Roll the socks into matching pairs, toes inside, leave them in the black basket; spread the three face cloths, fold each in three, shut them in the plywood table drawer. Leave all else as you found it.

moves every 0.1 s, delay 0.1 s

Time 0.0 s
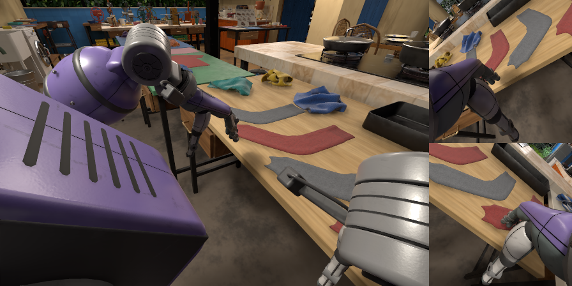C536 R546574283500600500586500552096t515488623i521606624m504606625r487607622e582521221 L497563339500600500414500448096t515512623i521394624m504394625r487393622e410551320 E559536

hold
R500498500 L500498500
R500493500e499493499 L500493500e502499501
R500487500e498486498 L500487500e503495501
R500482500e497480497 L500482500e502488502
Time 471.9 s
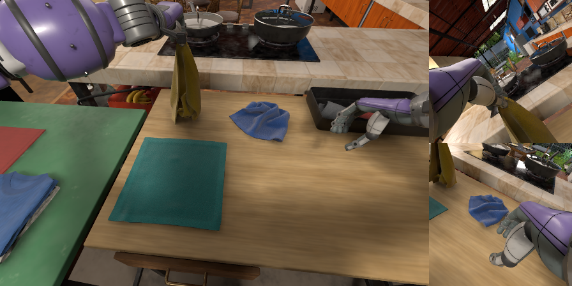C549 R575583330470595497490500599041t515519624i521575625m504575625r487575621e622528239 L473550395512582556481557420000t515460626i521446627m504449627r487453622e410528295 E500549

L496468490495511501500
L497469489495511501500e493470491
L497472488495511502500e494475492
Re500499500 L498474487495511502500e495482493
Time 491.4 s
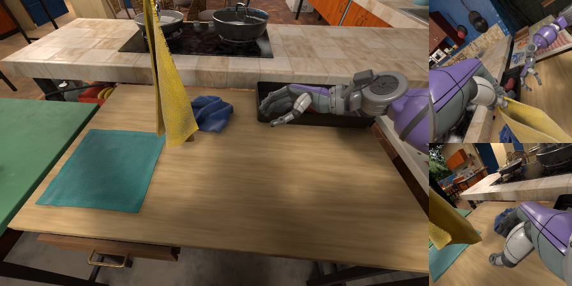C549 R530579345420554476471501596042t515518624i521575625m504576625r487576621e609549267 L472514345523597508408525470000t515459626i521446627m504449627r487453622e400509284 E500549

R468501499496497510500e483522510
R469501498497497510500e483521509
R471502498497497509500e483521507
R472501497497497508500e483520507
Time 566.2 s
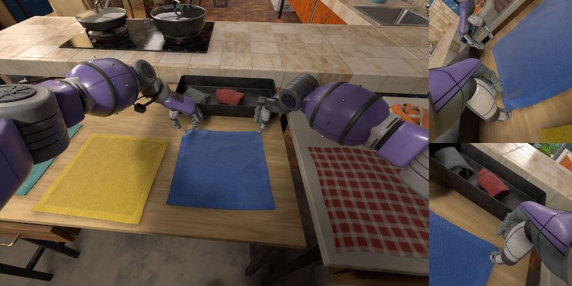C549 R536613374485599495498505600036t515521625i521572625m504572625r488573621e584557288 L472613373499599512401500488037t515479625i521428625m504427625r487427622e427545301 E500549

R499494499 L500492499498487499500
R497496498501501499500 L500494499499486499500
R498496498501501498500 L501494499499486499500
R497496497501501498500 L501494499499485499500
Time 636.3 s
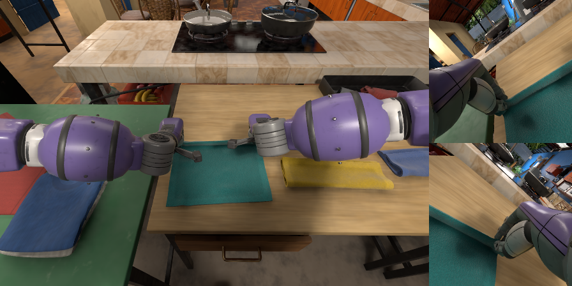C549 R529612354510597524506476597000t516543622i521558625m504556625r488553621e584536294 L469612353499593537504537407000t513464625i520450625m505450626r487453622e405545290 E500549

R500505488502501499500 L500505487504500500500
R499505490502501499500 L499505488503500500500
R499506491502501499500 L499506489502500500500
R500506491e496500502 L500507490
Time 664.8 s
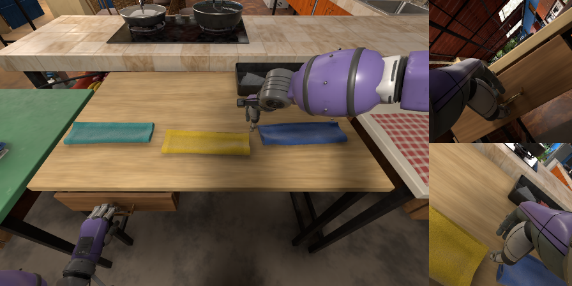C549 R528608369500600500496500600032t515523625i521571625m504570625r488571622e579528297 L421646305500570572500572430027t515474625i521432625m504432625r488432622e383567249 E500549

L500504505
L500504505
L500504504
L500504504
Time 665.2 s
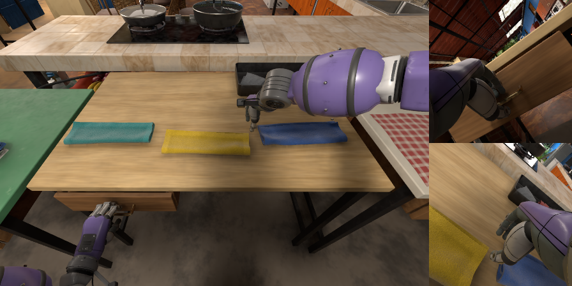C549 R528608369500600500496500600032t515523625i521571625m504570625r488571622e579528297 L421648307500569572500572431027t515474625i521432625m504432625r488432622e384568250 E500549

L500504504
L500503503
hold
hold
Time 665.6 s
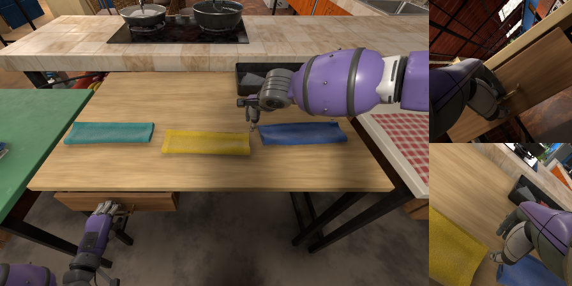C549 R528608369500600500496500600032t515523625i521571625m504570625r488571622e579528297 L421649308500570572500572430027t515474625i521432625m504432625r488432622e385569250 E500549

Lt500498500m500501500r500501500
Lt500494500i500504500m500505500r500505500
Lt500494500m500505500
Lt500494500i500505500m500505500r500505500
Lt500495500i500505500m500505500r500505500
Lt500495500i500505500m500505500r500505500
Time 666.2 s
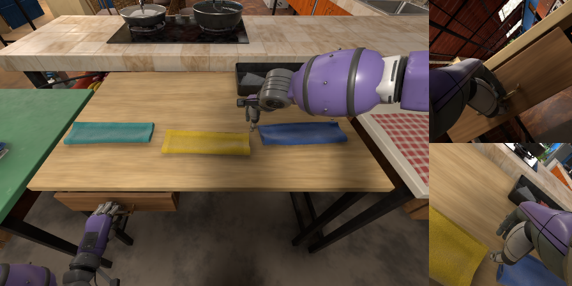C549 R528608369500600500496500600032t515523625i521571625m504570625r488571622e579528297 L421649308500570572500572430015t515467625i521437625m504438625r488438622e385569250 E500549

Lt500495500i500505500m500505500r500505500
Lt500495500i500505500m500505500r500505500
Lt500494500i500505500m500505500r500505500
Lt500500499i500505500m500506500r500506500
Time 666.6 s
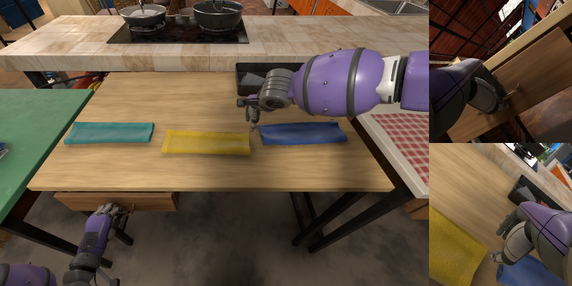C549 R528608369500600500496500600032t515523625i521571625m504570625r488571622e579528297 L421649308500570572500572430004t515463625i521443625m504444626r488444622e385569250 E500549

Li500505500m500502500r500500499
Lt501486495i499505498m500503498r500504498
Lt503469488i499512494m500506496r501505498
Lt505458478i498519489m501510494r501506498
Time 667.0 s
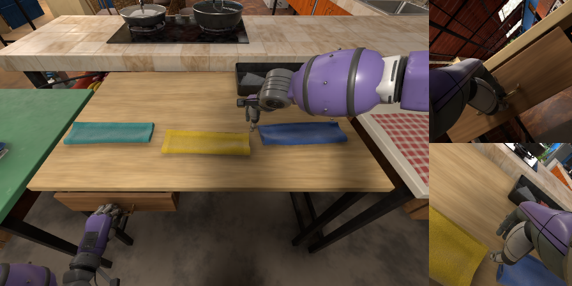C549 R528608369500600500496500600032t515523625i521571625m504570625r488571622e579528297 L421649308500570572500572430000t515462624i521447626m504447625r487445622e385569250 E500549

L500499499500500500500t506459477i498521489m501511494r501507497
Lr501508496
Lt505462478i497521489r501508496
hold
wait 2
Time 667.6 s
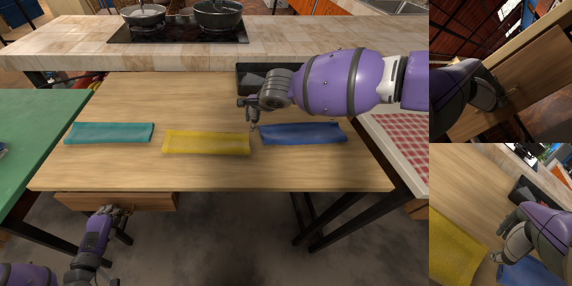C549 R528608369500600500496500600032t515523625i521571625m504570625r488571622e579528297 L421650308500570571500571430000t515457624i522448624m504449624r488446622e386570250 E500549

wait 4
Lt506462477i498520489r501506497
L500496497
L500496496
L501496494
L501495492
L501496490
L501496487501500500500
L501496485
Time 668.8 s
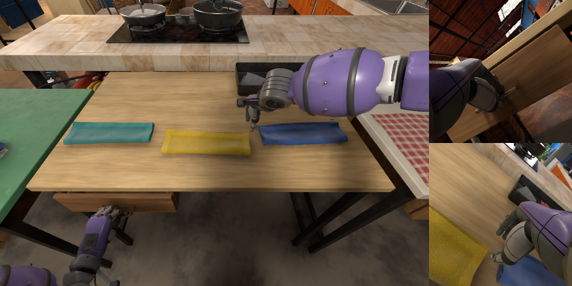C549 R528608369500600499496501600032t515523625i521571625m504570625r488571622e579528296 L421650307500570572500572430000t516456623i522447625m504449625r488445622e386570250 E500549

L501496484501500500500
L501497483
L501497482501500500500
L501497481
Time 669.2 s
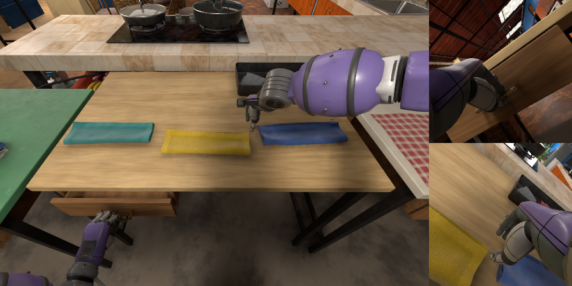C549 R528608369500600500496500600032t515523625i521571625m504570625r488571622e579528297 L421650303500569573500573431000t516456623i522447625m504449625r488445622e386571248 E500549

L501496481
L501497481
L501497481
L501497481
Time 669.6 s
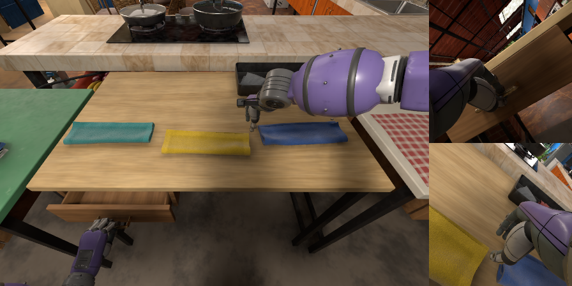C549 R528608369500600499496500600032t515523625i521571625m504570625r488571622e579528297 L421650298500568573499573432000t516456623i522446625m504449625r488445622e385571246 E500549

L501497482
L501497482
L501497481
L501497481
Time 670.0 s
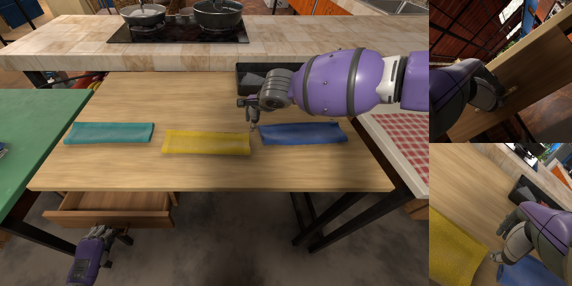C549 R528608369500600500496500600032t515523625i521571625m504570625r488571622e579528297 L421650293500568573499573432000t516456623i522446625m504449625r488445622e385571244 E500549

L501497481
L501497481
L501497482
L501497482
